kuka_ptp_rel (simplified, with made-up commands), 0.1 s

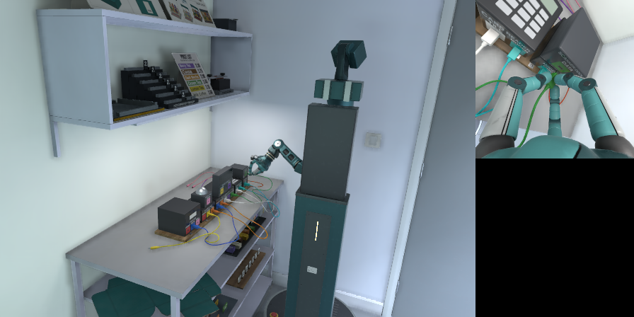R joints -63 14 102 41 -97 48, 220 484 967, 16 70 -69, 95 8 30, 11, tips 0 -15 153, 7 4 151, -16 9 153. Torso joints 755. Base. Camera -1652 -197 1671, 88 37 -30, 39 -92 4

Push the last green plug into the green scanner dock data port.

PTP_REL {A1 -0.13, A2 0.26, A3 -0.25, A4 -0.04, A5 0.09, A6 0.09}
GRIP(0.0)
SET_thumb({thumb_x 0.0, thumb_y -1.4, thumb_z 0.8})
